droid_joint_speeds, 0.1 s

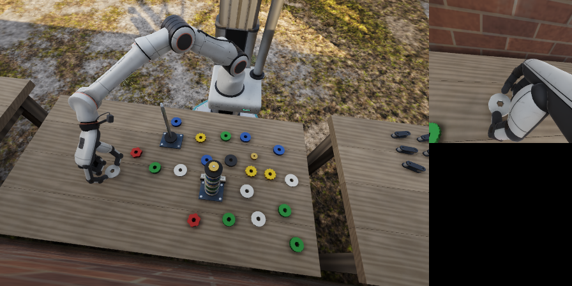R joints 50 45 69 34 60 -65, 660 -446 51, 16 40 -90, 93 -35 1, 29, tips 22 31 158, 23 101 157, 9 62 90, -14 59 80, -31 60 73. Torso joints 358. Base. Camera 922 -24 853, -49 -2 -87, -11 99 4

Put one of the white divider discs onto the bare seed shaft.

[0.03, -0.64, 0.58, -0.06, 0.07, 0.02, 0.89, 0.000, 0.000, 0.000, 0.000, 0.000, 0.000, 0.000, 0.000, 0.000, 0.000, 0.000, 0.000, 0.000, 0.000, 0.000, -0.002, 0.000, 0.000, 0.00]
